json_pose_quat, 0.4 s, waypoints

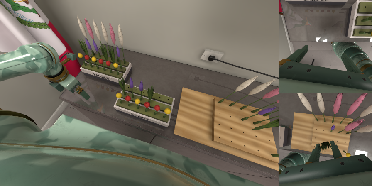R 386 -444 260, 33 10 -94, 32 -95 1, 34. L 276 373 203, 6 -1 -100, -24 -97 0, 110. Base. Camera 114 21 639, 48 16 -86, 31 -95 0
{"right": {"position": [0.386, -0.444, 0.260], "rotation": [0.023, -0.971, -0.161, -0.176], "gripper": 0.034}, "left": {"position": [0.276, 0.373, 0.203], "rotation": [0.003, 0.992, -0.122, 0.033], "gripper": 0.110}, "base": [0.000, 0.000, 0.000]}

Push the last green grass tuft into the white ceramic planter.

{"right": {"position": [0.380, -0.288, 0.259], "rotation": [0.061, -0.920, -0.350, -0.167], "gripper": 0.030}}
